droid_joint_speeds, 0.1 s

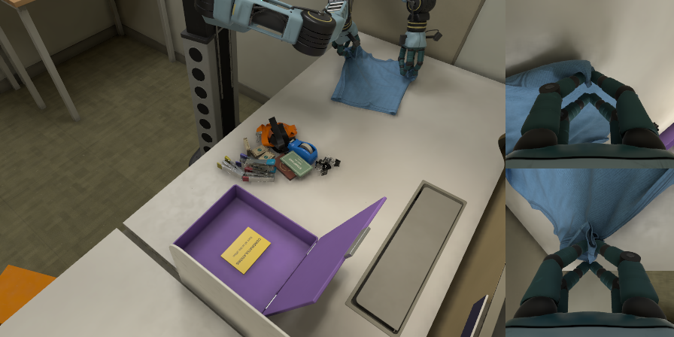R joints 80 -1 -103 95 -117 54 54, 358 193 827, 15 45 -88, -60 -67 -44, 0, tips 19 -6 132, 19 10 132, -19 7 132, -19 -7 132. L joints 75 42 -90 75 -89 59 -29, 588 190 806, 18 -30 -94, 46 -81 35, 0, tips 19 6 132, 19 -10 133, -19 -5 132, -19 5 132. Torso joints 653. Base. Camera 586 -1025 1563, -29 57 -77, 89 45 0

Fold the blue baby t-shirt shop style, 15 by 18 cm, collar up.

[0.07, -0.04, 0.17, -0.40, 0.30, -0.07, -0.48, 1.00, 0.000, 0.000, 0.000, 0.000, 0.000, 0.000, 0.000, 0.000, 0.000, 0.000, 0.000, 0.000, -0.01, 0.01, 0.01, -0.04, 0.02, 0.00, -0.05, 1.00, 0.000, 0.000, 0.000, 0.000, 0.000, 0.000, 0.000, 0.000, 0.000, 0.000, 0.000, 0.000, 0.000, 0.000, 0.000, 0.00]
